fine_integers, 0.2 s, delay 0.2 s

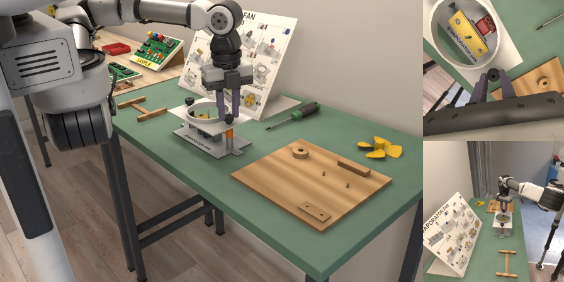R 592 30 95, 0 0 -100, 95 -31 0, 24. Base. Camera 96 -648 483, 48 73 -48, 82 -57 -6
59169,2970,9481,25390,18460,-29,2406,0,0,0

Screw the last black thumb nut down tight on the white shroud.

59171,2974,9481,27097,15848,-50,1534,0,5,0
